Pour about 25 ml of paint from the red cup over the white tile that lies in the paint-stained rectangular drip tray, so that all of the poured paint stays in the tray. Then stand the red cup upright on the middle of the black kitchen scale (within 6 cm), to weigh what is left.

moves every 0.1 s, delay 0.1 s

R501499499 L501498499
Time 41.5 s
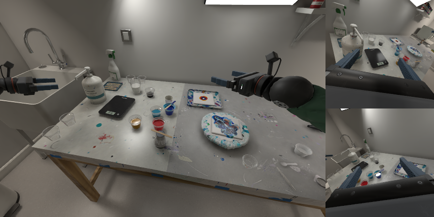C539 R561558377450518585586503550110e686589264 L369579400575525561565489425110e337635262

hold
R500498500501500501500
R498496502502500502500e497502506
R495494505503500503500e498499509
R493492508504499504500e496500512
R491491510505498506500e495502513
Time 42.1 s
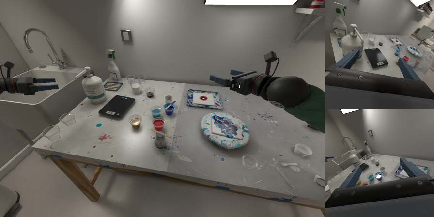C539 R559556379450514585586504550110e686589265 L369579400575525561565489425110e337635262

R488490510506497507500e494501515
R484489510507497507500e493500518 L501498498
R481489510508495507500e492500520
R477489510508493507500e491498522
R473491508508492507500e490498524
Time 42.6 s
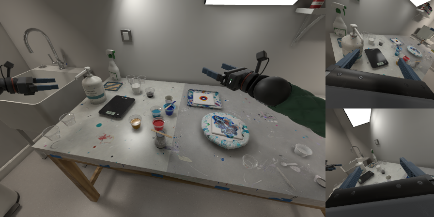C539 R551551385443498582582508557110e683589272 L369579400575525561565489425110e337635262

R470493506508490506500e489496525
R465497503507487505500e488496527
R463501501506486503500e489493527
R459506497505484501500e488492528
R458513494504482499500e486491528
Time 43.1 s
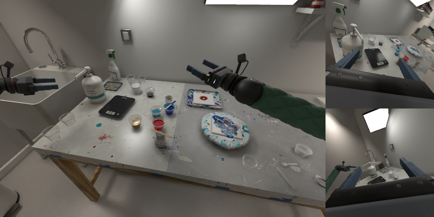C539 R535550388430484570569507572110e678586285 L369579400575525561565489425110e337635262

R458520492503482496500e486490528
R458527490501481493500e485487529
R460534489499481490500
R463541488498482487500e485485527
R468546488496483484500e483484527
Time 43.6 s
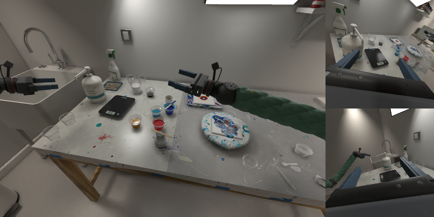C539 R513562384410489543543500590110e671580298 L369579400575525561565489425110e337635262

R474550490495485482500e484482526
R480554492495488480500e483484525
R487555493495490479500e484483523
R494553496494492479500e483484522
R500552498494494478500e484485520
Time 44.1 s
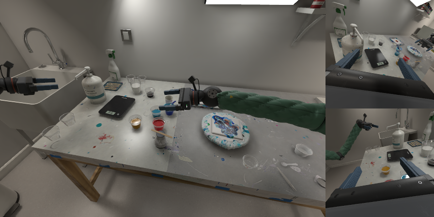C539 R500593380405525517517498599110e664572310 L369579400575525561565489425110e337635262

R504549501495496479500e484486519
R508544503497498480500e487486516
R511540504497499481500e487488515
R512533505498500483500e487489514
R512527505498501486500e490491511
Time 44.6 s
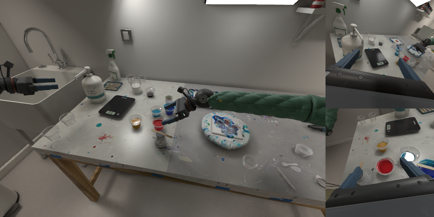C539 R503617381419558509511501599110e658564317 L369579400575525561565489425110e337635261

R511520505499501488500e490494510
R509514504499501491500
R507509502500501494500
R504504500
hold
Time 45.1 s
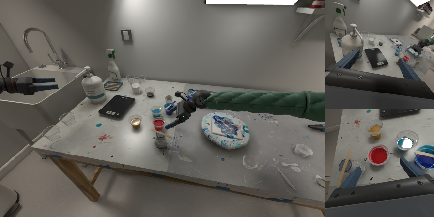C539 R507626384429570509513500599110e655560320 L369579400575525561565489425110e337635261

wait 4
R501497498
hold
hold
hold
R496503499500500500484
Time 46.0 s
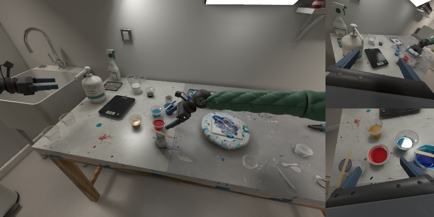C539 R507626384429570509513500599110e655559320 L369579400575525561565489425110e337635261

R491508499500500500479
R483517500
R478523501500500500490
R476524501
R479520502500501500494
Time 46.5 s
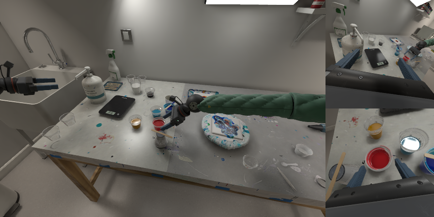C539 R499634384430570509513500599083e650563325 L369579400575525561565489425110e337635261

R485514501
R491508500
R496503499
hold
R501499499
